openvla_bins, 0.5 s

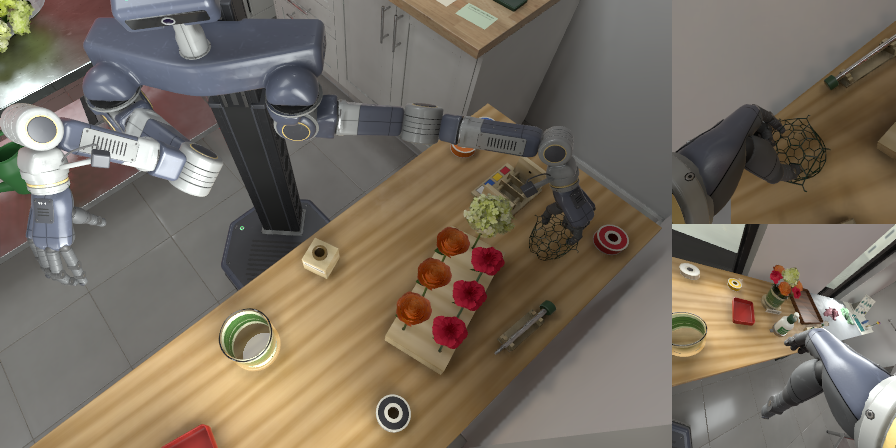R -452 48 806, 6 47 88, -9 88 -47, 96, tips 15 -12 123, 21 106 124, 4 106 125, -13 107 122, -28 104 102. L 543 16 1072, 6 47 88, -61 -68 41, 37, tips 15 -12 125, 15 -83 126, 6 -44 72, -10 -40 64, -21 -39 58. Base. Camera 1938, -6 -47 -88

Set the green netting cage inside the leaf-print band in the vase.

128 128 128 128 128 128 255 128 128 128 128 128 128 128 128 128 128 128 128 128 128 128 126 118 109 128 128 128 86 128 127 128 128 128 128 128 128 127 128 128 128 128 127 128 128 128 128
